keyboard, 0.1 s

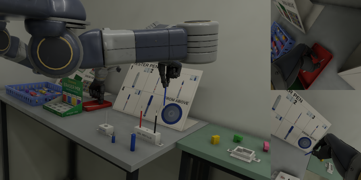R 139 172 934, 8 99 9, 65 -12 75, 0, tips 16 38 125, 16 54 126, 6 45 65, -10 42 57, -22 42 52. L -169 361 1260, 16 95 -27, 48 -31 -82, 7, tips 15 -31 124, 15 -63 125, 7 -44 73, -10 -40 65, -21 -40 58. Base. Camera 1248, 2 22 98, 100 -8 0

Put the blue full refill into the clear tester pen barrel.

L> a1 r18 z15 middle 0 0 1 ring 0 0 1
